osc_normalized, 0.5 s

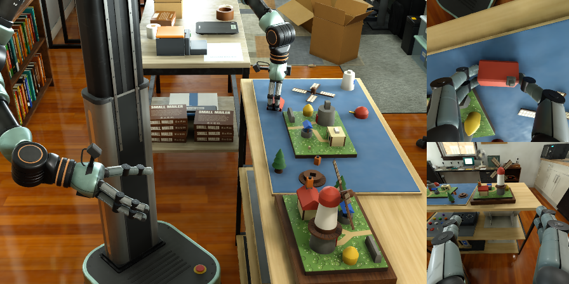R 461 -327 190, 65 70 -29, 74 -67 3, 126, tips 0 -75 146, 12 74 147, -12 74 147. L 211 418 34, 0 0 -100, -51 86 0, 61, tips 0 40 145, 12 -38 146, -12 -38 146. Base. Camera 1186 -832 862, -60 59 -53, 70 72 0

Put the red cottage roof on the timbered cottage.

[0.000, 0.000, 0.000, 0.000, 0.000, 0.000, -1.00, 0.000, 0.000, 0.000, 0.000, 0.000, 0.000, 0.000, 0.000, 0.000, 0.017, -0.011, 0.179, 0.002, 0.001, 0.167, 0.27, 0.000, 0.000, 0.000, 0.000, 0.008, 0.002, 0.000, 0.008, 0.000, 0.000, 0.000, 0.000]
